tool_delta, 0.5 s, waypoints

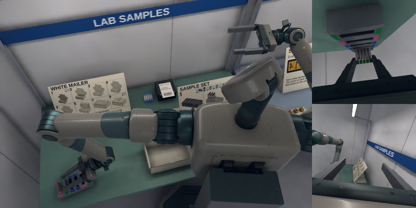R 331 730 867, -100 7 -1, -1 -4 100, 128. L -471 1212 398, -84 41 -36, 40 1 -92, 56. Base. Camera 1292, -1 81 58, 100 2 0

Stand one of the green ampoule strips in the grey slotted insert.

R500500500500500500500 L514500507499501502494 B500500500
